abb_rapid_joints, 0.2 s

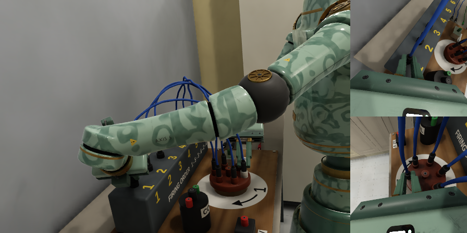R joints 40 -2 -72 95 58 -70 10, 314 222 891, 4 73 -68, 100 -5 1, 13. L joints 69 49 -57 38 149 -102 -64, 572 409 956, 19 -70 -69, -97 -25 -2, 13. Torso joints 352. Base. Camera 274 937 1266, 29 -91 -29, -96 -26 -14
T_ROB_R: MoveAbsJ [39.7,-2.0,-72.3,95.4,58.2,-69.8,10.2], vmax, fine, tool0;
T_ROB_R: g_MoveTo 13.1;
T_ROB_L: MoveAbsJ [68.6,48.6,-57.0,38.2,148.7,-101.8,-64.0], vmax, fine, tool0;
T_ROB_L: g_MoveTo 13.1;
Set_torso [351.9];
Set_base [0.0,0.0,0.0];

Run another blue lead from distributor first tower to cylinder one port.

T_ROB_R: MoveAbsJ [40.0,-2.8,-72.9,93.2,58.9,-70.6,10.1], vmax, fine, tool0;
T_ROB_R: g_MoveTo 0.1;
T_ROB_L: MoveAbsJ [69.0,47.0,-57.9,35.8,147.0,-102.1,-64.8], vmax, fine, tool0;
T_ROB_L: g_MoveTo 0.4;
Set_torso [349.9];
Set_base [-0.1,0.1,0.0];
